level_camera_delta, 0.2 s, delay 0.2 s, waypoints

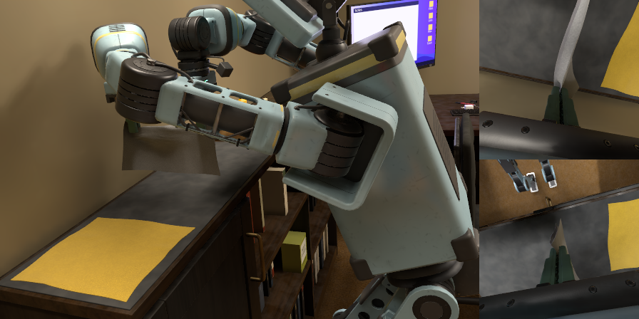R -111 255 982, 0 100 0, -37 1 -93, 2. L -284 256 1050, 0 100 0, -36 0 -93, 2. Base. Camera 429, -3 33 94, 100 10 0

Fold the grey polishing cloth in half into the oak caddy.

R500501500500500500498 L500501500500500500498 B500500500
